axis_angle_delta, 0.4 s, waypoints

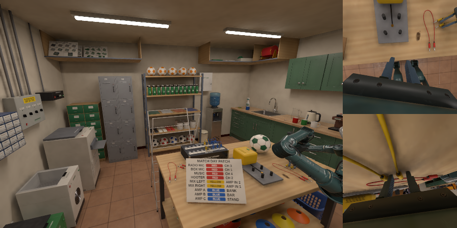R 540 -238 16, -24 67 -70, -94 -34 -1, 33. L 343 123 314, 28 -9 -96, -29 -96 0, 30. Base. Camera -309 1246 862, 93 -28 -23, -29 -96 -1

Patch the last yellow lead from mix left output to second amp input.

right position: 0.0 0.0 -0.3; rotation: 0.01 0.10 0.99 0.5; gripper: 0.0
left position: 0.1 0.0 -0.1
base: 0.0 0.0 0.0
